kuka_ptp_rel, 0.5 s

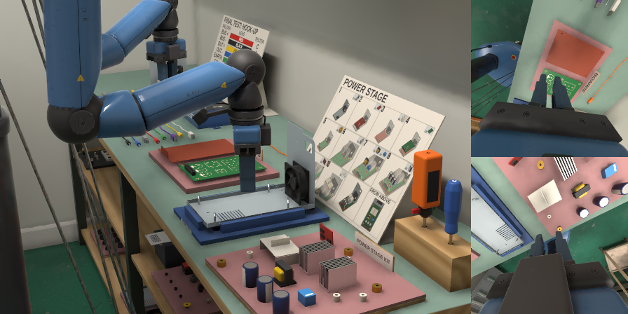R joints -2 -12 116 0 -105 22, 358 -205 178, 0 0 -100, -34 -94 0, 26. L joints 33 3 111 0 -114 -110, 383 412 232, 0 -1 -100, 97 23 0, 16. Torso joints 817. Base. Camera -138 -1462 704, 33 88 -33, 93 -36 -3

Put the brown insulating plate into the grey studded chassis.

L: PTP_REL {A1 5.38, A2 -0.23, A3 -12.61, A4 0.07, A5 13.10, A6 -15.81}
